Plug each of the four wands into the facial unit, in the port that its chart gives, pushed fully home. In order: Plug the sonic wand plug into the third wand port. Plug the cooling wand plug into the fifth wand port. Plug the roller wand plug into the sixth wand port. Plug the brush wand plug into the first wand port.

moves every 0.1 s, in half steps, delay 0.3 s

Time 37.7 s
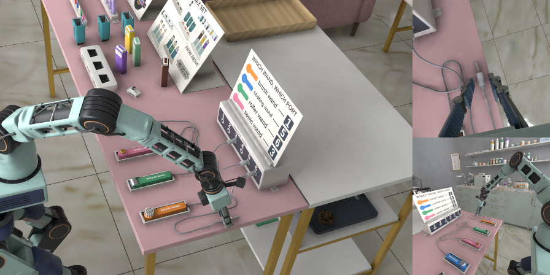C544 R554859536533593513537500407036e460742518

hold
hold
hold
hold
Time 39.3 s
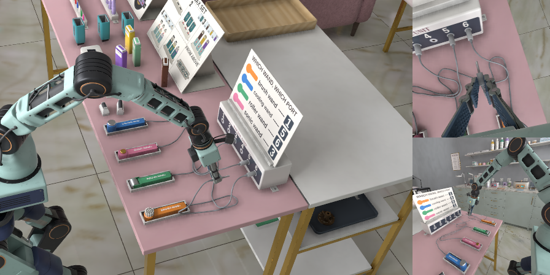C544 R544845569533593514538500408014e454728535

R476498601e497498561
R476502601e500502562
R478504600e500508562
R483506601500500500500e502514561
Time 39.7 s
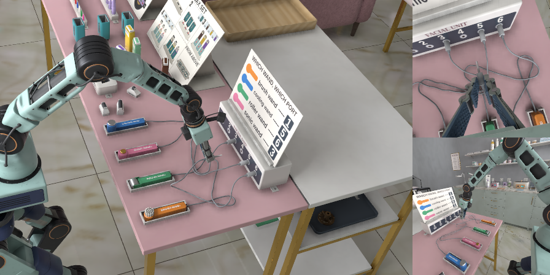C544 R538844591533594514538500408014e452726548

R485510602e505520564
R492512601e507524563
R501518592e512532559
R509520582e515536552
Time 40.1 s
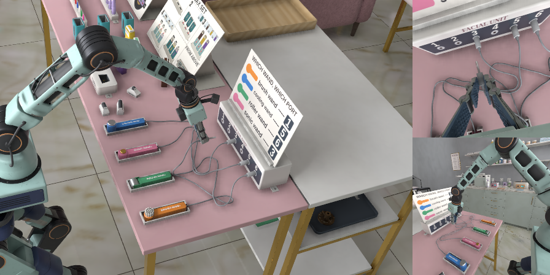C544 R533845614532594514538500408014e452728562

R516520563e518538540
R523516545e517536527
R523510527e515528517
R517504514e510516508
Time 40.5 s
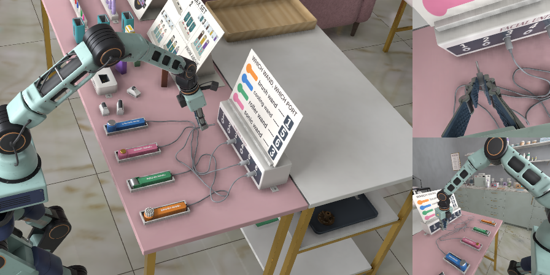C544 R534849632532594513538500408014e455735575

R509502505e505506502
Re502502499
hold
hold
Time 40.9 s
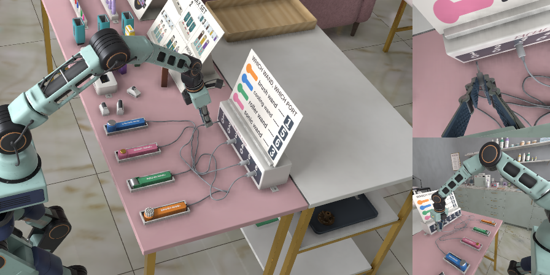C544 R538851639532594514538501408014e458741579

R506498499499500498500
R512498501
R511500506
R511500506
R515500509
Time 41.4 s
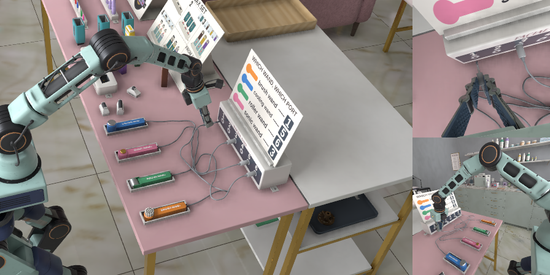C544 R539851638533593514538500408014e458741580

R519500509
R524500509
R527500510
R532500512
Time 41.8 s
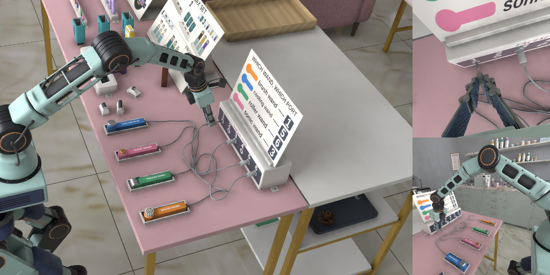C544 R542851640533594514538500408014e460744580

R530500513
R535498513
R535498513
R520500506
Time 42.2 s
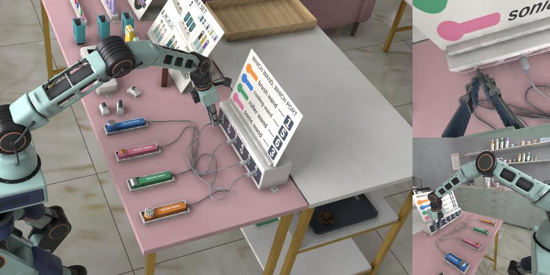C544 R545851641531594512538500408014e462749582

R516500506
R508500503
R499500498
hold
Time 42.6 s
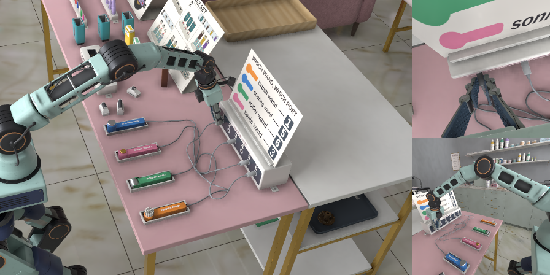C544 R548851642530594512538500408014e464752583

R499500498
hold
hold
hold
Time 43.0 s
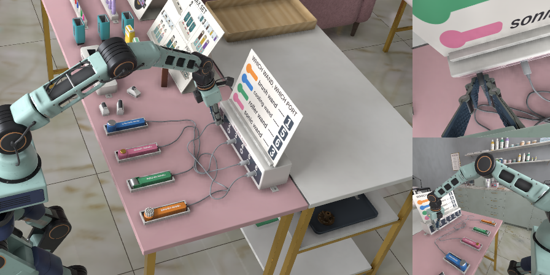C544 R548851642533593514538500408014e463749582

R499500498500500500522
hold
hold
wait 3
R500496500
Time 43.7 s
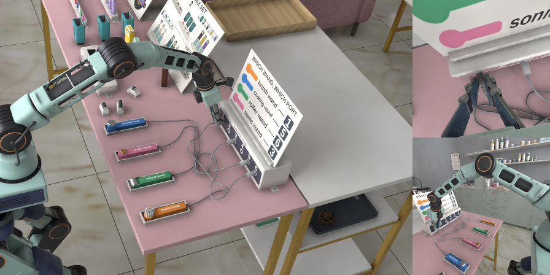C544 R548851642533593514538500408021e463749582

R492480497
R481460491
R465438486
R453424480
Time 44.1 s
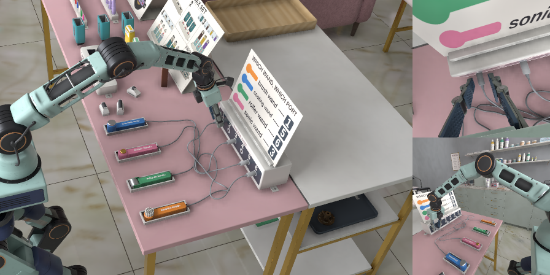C544 R548851642533593514538500408036e463749582

R443422476
R438428476
R443440478
R451454481
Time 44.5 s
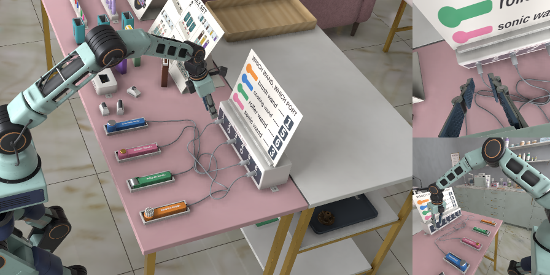C544 R539836638534593514538500408036e456737578

R467472486e476474480
R479484492e487486486
R491494495
hold
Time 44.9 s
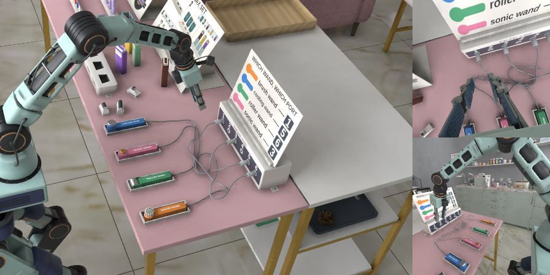C544 R527824634534593514538500408036e444724572

hold
R500500500
hold
hold
